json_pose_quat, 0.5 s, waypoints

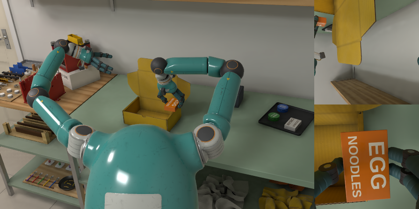R 482 -76 125, 30 -19 -93, -35 -94 8, 50, tips 0 -35 145, 12 32 146, -12 32 146. L 620 239 271, 22 -86 -46, 98 20 9, 126, tips 0 75 145, 12 -74 146, -12 -73 146. Base. Camera -953 -219 942, 86 13 -49, 11 -99 -7
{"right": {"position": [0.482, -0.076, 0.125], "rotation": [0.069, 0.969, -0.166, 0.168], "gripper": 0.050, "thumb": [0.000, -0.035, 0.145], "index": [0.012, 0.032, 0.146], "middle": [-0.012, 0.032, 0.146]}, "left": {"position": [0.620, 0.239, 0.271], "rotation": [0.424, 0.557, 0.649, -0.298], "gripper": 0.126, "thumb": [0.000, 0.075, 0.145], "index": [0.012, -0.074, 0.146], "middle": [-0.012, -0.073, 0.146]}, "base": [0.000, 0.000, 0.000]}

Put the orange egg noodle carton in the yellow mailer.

{"right": {"position": [0.522, -0.012, 0.077], "rotation": [0.071, 0.965, -0.189, 0.168], "gripper": 0.036, "thumb": [0.000, -0.024, 0.143], "index": [0.012, 0.024, 0.145], "middle": [-0.012, 0.025, 0.145]}, "left": {"position": [0.620, 0.240, 0.271], "middle": [-0.012, -0.074, 0.146]}}
